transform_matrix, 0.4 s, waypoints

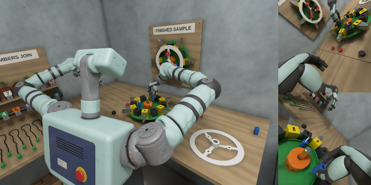R 577 -20 955, -3 3 -100, 23 97 2, 10, tips 13 28 104, 21 51 105, 5 49 105. L 468 367 1019, -1 -1 -100, -82 57 0, 49, tips 13 -9 104, 20 -70 105, 5 -70 105. Base. Camera -178 -394 1363, 77 49 -41, 49 -87 -11
right matrix: -0.973 0.229 -0.030 0.577 0.229 0.973 0.027 -0.020 0.036 0.020 -0.999 0.955; gripper: 0.010; thumb: 0.013 0.028 0.104; index: 0.021 0.051 0.105; middle: 0.005 0.049 0.105
left matrix: -0.575 -0.818 -0.007 0.468 -0.818 0.575 -0.006 0.367 0.009 0.002 -1.000 1.019; gripper: 0.049; thumb: 0.013 -0.009 0.104; index: 0.020 -0.070 0.105; middle: 0.005 -0.070 0.105
base: 0.000 0.000 0.000

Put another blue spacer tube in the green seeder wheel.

right matrix: -0.973 0.229 -0.030 0.577 0.228 0.973 0.027 -0.020 0.035 0.019 -0.999 0.944; gripper: 0.000; thumb: 0.014 0.041 0.100; index: 0.019 0.043 0.103; middle: 0.005 0.044 0.103
left matrix: -0.575 -0.818 -0.007 0.468 -0.818 0.575 -0.006 0.367 0.009 0.003 -1.000 1.019; gripper: 0.048; thumb: 0.013 -0.009 0.105
